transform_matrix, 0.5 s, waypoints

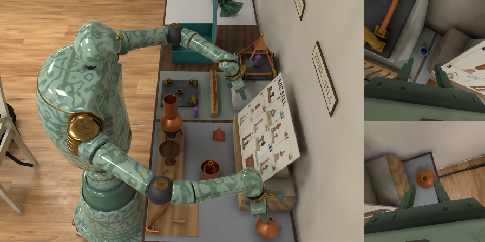R 682 -361 156, 40 -4 -92, -8 -100 1, 46. L 641 216 187, 38 8 -92, 22 -98 1, 54. Base. Camera 402 -1010 1400, -2 65 -76, 100 2 -1
right matrix: 0.915 -0.081 0.395 0.682 -0.071 -0.997 -0.039 -0.361 0.397 0.007 -0.918 0.156; gripper: 0.046
left matrix: 0.898 0.219 0.382 0.641 0.205 -0.976 0.077 0.216 0.389 0.009 -0.921 0.187; gripper: 0.054
base: 0.000 0.000 0.000

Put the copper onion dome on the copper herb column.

right matrix: 0.913 -0.081 0.400 0.706 -0.074 -0.997 -0.033 -0.363 0.402 0.001 -0.916 0.104
left matrix: 0.898 0.219 0.381 0.642 0.206 -0.976 0.077 0.216 0.389 0.009 -0.921 0.186
